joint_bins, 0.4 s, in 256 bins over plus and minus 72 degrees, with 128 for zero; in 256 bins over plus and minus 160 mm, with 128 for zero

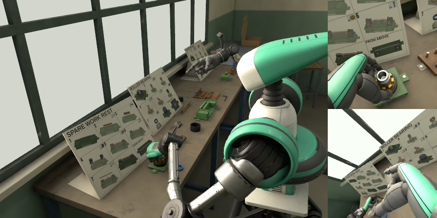R joints 16 55 40 109 -77 89 -111, 418 -361 376, 15 96 -25, 92 -23 -32, 72, tips 15 -12 123, 15 106 124, 6 43 75, -10 40 66, -22 39 60. L joints 45 26 -58 111 21 -73 74, 483 -43 40, 3 -39 -92, -100 -1 -2, 31, tips 15 -15 125, 15 -76 126, 6 -44 64, -10 -42 57, -22 -42 52. Torso joints 275. Base. Camera -14 896 782, 40 -81 -42, -90 -43 -3

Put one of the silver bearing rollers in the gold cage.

128 128 128 128 128 128 128 190 128 128 128 128 128 128 128 128 128 128 128 128 128 128 128 128 128 128 128 128 128 128 103 128 132 128 128 122 128 128 129 134 128 130 132 128 130 131 128 128 128 128
